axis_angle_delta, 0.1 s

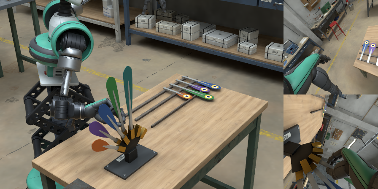R 137 -743 198, 60 -75 -28, 80 57 19, 7, tips 16 37 124, 24 59 125, 7 58 125, -9 40 60, -20 38 54. L 528 17 351, 0 0 -100, -100 0 0, 96, tips 15 12 123, 21 -106 124, 4 -106 125, -13 -107 122, -28 -104 102. Base. Camera -138 -2014 1015, 24 85 -48, 95 -29 -4

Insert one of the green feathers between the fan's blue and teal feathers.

right position: 0.3 0.2 -1.4; rotation: -0.59 0.74 -0.31 0.1; gripper: 0.0; thumb: 0.1 1.9 -0.7; index: -0.2 -1.0 -0.3; middle: -0.1 -0.9 -0.4; ring: 0.0 0.0 0.0; little: 0.1 0.0 0.0
left position: 0.0 0.0 0.0
base: 0.0 0.0 0.0
